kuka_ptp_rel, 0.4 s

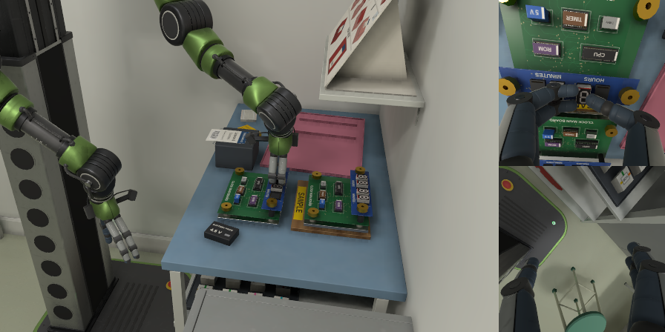R joints 1 -37 91 20 -71 31, 147 -205 722, 26 -13 -96, 70 -65 28, 126, tips 0 -75 146, 12 74 147, -12 74 147. L joints -37 33 42 -32 -99 -52, 526 -45 864, 0 0 -100, 2 100 0, 9, tips 0 14 128, 12 -13 131, -12 -13 130. Torso joints 766. Base. Camera 600 -1062 1503, -13 85 -51, 99 15 2

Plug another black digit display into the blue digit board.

R: PTP_REL {A1 0.09, A2 0.06, A3 0.02, A4 -0.04, A5 -0.13, A6 -0.04}
L: PTP_REL {A1 0.02, A2 1.05, A3 -3.23, A4 0.16, A5 1.84, A6 1.11}
L: GRIP(0.0)
